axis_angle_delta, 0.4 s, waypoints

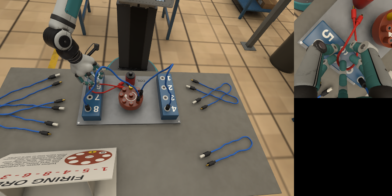R 640 -164 913, -11 34 -94, 99 0 -12, 31, tips 0 -23 147, 22 -7 147, 14 19 146, -14 19 147, -23 -7 147. Base. Camera 1128 21 1537, -54 9 -84, -2 99 12

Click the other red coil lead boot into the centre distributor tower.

position: 0.0 -0.1 -0.4; rotation: 0.31 -0.56 -0.77 0.2; gripper: 3.1; thumb: 0.0 0.0 0.0; index: 0.0 0.0 0.0; middle: 0.0 0.0 0.0; ring: 0.0 0.0 0.0; little: 0.0 0.1 0.0
base: 0.0 0.0 0.0
